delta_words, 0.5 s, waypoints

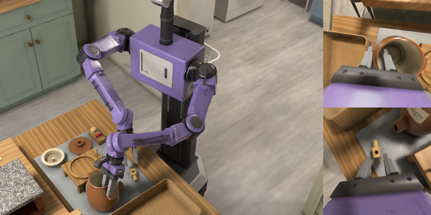R -103 1431 1241, 18 85 -50, -94 0 -33, 37. L -182 1362 1031, -21 88 -43, -62 22 75, 28. Base. Camera 1498, 2 66 75, 100 -2 0

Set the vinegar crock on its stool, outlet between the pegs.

R right 0 tipaway 0 L right 0 close 28 B500500499
